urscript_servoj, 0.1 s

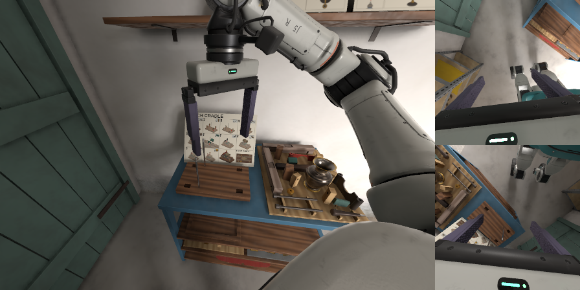R joints 113 47 -75 105 -65 115 -114, 383 -217 410, 0 0 -100, 0 100 0, 128. L joints 120 60 -86 129 -59 103 -107, 300 230 348, 0 0 -100, 0 -100 0, 128. Torso joints 355. Base. Head -33 35. Camera 144 -48 601, 69 -45 -58, -54 -84 0
servoj([1.9753, 0.8176, -1.3164, 1.8257, -1.1267, 2.0095, -1.9962]) # right
rq_move(0) # right
servoj([2.1011, 1.0538, -1.5050, 2.2467, -1.0256, 1.8027, -1.8730]) # left
rq_move(0) # left
set_torso([0.355])
set_base([0.000, 0.000, 0.0000])
set_head([-0.5762, 0.6147])

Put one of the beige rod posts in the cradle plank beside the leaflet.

servoj([1.9993, 0.8515, -1.3573, 1.8439, -1.1203, 1.9880, -1.9596]) # right
rq_move(32) # right
servoj([2.1032, 1.0514, -1.5038, 2.2457, -1.0230, 1.8039, -1.8709]) # left
set_base([0.000, 0.000, -0.0002])
